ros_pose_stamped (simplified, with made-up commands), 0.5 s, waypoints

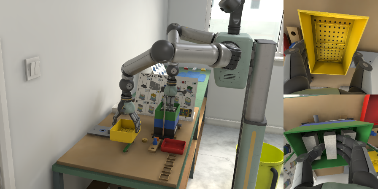R 366 54 163, 1 7 -100, 0 100 7, 28, tips 0 -23 144, 23 22 147, 0 22 147, -23 22 147. L 546 313 123, -1 0 -100, 100 3 -1, 114, tips 0 66 146, 23 -66 148, 0 -66 148, -23 -66 147. Base. Camera 90 1653 739, 26 -92 -29, -96 -28 4
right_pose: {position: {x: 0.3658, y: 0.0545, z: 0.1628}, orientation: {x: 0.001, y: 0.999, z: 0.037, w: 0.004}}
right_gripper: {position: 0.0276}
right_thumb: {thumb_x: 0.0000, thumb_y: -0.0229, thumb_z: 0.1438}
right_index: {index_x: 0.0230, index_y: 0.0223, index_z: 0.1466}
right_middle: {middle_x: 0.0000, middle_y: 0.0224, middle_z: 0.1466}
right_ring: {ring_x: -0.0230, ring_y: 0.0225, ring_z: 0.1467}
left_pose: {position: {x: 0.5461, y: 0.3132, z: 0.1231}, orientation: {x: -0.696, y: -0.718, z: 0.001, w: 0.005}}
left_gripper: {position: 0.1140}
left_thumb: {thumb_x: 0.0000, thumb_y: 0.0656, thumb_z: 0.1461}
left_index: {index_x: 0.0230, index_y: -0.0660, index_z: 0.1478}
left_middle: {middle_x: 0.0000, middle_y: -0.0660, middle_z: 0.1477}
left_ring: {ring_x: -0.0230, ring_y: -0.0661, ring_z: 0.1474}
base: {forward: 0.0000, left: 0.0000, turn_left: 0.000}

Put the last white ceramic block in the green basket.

right_pose: {position: {x: 0.3661, y: 0.0547, z: 0.1702}, orientation: {x: 0.001, y: 0.999, z: 0.038, w: 0.004}}
right_gripper: {position: 0.0315}
right_thumb: {thumb_x: 0.0000, thumb_y: -0.0249, thumb_z: 0.1438}
right_index: {index_x: 0.0230, index_y: 0.0243, index_z: 0.1466}
right_middle: {middle_x: 0.0000, middle_y: 0.0244, middle_z: 0.1466}
right_ring: {ring_x: -0.0230, ring_y: 0.0245, ring_z: 0.1467}
left_pose: {position: {x: 0.5459, y: 0.3129, z: 0.1238}, orientation: {x: -0.696, y: -0.718, z: 0.001, w: 0.005}}
left_gripper: {position: 0.0992}
left_thumb: {thumb_x: 0.0000, thumb_y: 0.0224, thumb_z: 0.1463}
left_index: {index_x: 0.0230, index_y: -0.0421, index_z: 0.1511}
left_middle: {middle_x: 0.0000, middle_y: -0.0422, middle_z: 0.1511}
left_ring: {ring_x: -0.0230, ring_y: -0.0404, ring_z: 0.1505}
base: {forward: -0.0001, left: 0.0000, turn_left: 0.000}
